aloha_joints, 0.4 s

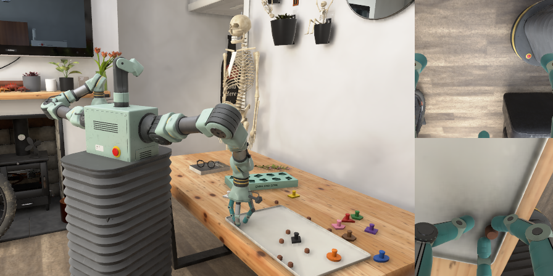R joints 51 117 -95 130 -119 57 46, 134 -522 20, 0 0 -100, -72 69 0, 25, tips 0 -22 146, 17 10 146, -17 10 146. L joints 149 89 -114 122 -145 165 -128, 276 458 287, 0 0 -100, 0 -100 0, 142, tips 0 82 147, 71 -41 147, -71 -41 147. Torso joints 308. Base. Camera -958 -1070 609, 82 53 -21, 55 -84 2
[2.592, 1.558, -1.995, 2.124, -2.529, 2.877, -2.229, 1.00, 0.000, 0.082, 0.147, 0.071, -0.041, 0.147, -0.071, -0.041, 0.147, 0.897, 2.038, -1.663, 2.264, -2.081, 0.990, 0.809, 0.18, 0.000, -0.022, 0.146, 0.017, 0.010, 0.146, -0.017, 0.010, 0.146, 0.308, 0.000, 0.000, 0.000]

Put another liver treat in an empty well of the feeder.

[2.592, 1.558, -1.995, 2.124, -2.529, 2.877, -2.229, 1.00, 0.000, 0.082, 0.147, 0.071, -0.041, 0.147, -0.071, -0.041, 0.147, 0.897, 2.038, -1.663, 2.264, -2.081, 0.990, 0.809, 0.14, 0.000, -0.021, 0.146, 0.015, 0.008, 0.146, -0.014, 0.008, 0.146, 0.308, 0.000, 0.000, 0.000]
